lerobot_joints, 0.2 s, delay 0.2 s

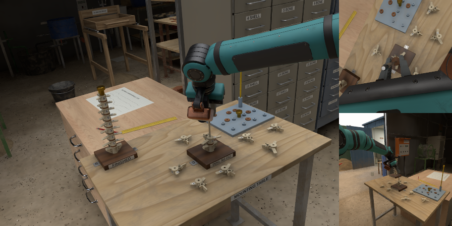R joints -9 15 89 -29 70 -94, 840 16 178, 20 -43 -88, -93 -36 -4, 22. Camera 338 740 605, 62 -66 -43, -76 -65 -10
{"j1.pos": -8.6, "j2.pos": 14.9, "j3.pos": 88.6, "j4.pos": -28.7, "j5.pos": 70.3, "j6.pos": -93.6, "grip.pos": 20}

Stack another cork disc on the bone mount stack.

{"j1.pos": -8.6, "j2.pos": 16.5, "j3.pos": 94.6, "j4.pos": -30.1, "j5.pos": 63.5, "j6.pos": -89.7, "grip.pos": 16}
